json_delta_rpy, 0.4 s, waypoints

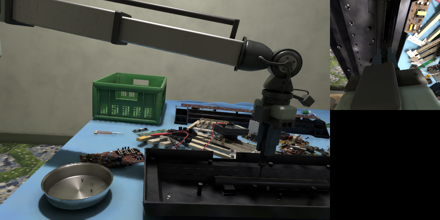R 1065 -289 105, 0 0 -100, -29 96 0, 18. Camera 746 -846 342, 9 96 -26, 99 -7 8

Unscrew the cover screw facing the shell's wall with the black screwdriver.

{"arm": {"position": {"x": -2.6, "y": 1.5, "z": -5.0}, "rotation": {"roll": -0.1, "pitch": 0.0, "yaw": 52.0}, "grip": 0.10}}
